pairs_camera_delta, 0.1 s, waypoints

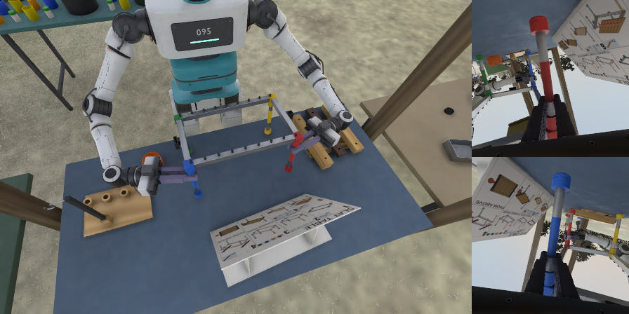R -141 58 740, 100 -3 2, -3 -81 59, 15. L 208 -33 800, -84 44 -31, 54 67 -51, 15. Base. Camera 854, 3 -50 -86

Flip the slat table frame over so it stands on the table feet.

R: position x=-1 y=+11 z=+16 rotation rx=+4.3 ry=-1.1 rz=+0.7 grip=-15 | L: position x=+0 y=+11 z=+16 rotation rx=+4.3 ry=-1.1 rz=+0.8 grip=-15 | base forward=+0 left=+0 turn_left=+0.0
